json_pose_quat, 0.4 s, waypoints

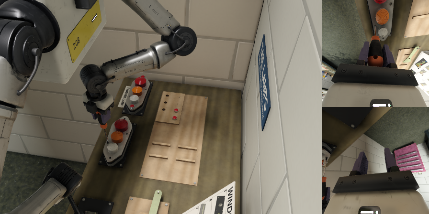R -4 -207 116, -38 23 -90, -51 -86 0, 44. L 44 73 194, 1 0 -100, 95 -32 1, 31. Camera 423 -656 1010, -15 70 -70, 98 20 -1
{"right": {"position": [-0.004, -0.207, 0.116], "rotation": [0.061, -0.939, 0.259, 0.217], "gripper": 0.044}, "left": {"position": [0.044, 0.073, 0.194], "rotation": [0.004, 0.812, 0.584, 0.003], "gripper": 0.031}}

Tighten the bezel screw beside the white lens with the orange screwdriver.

{"left": {"position": [0.044, 0.073, 0.202], "rotation": [0.003, 0.730, 0.683, 0.002], "gripper": 0.000}}
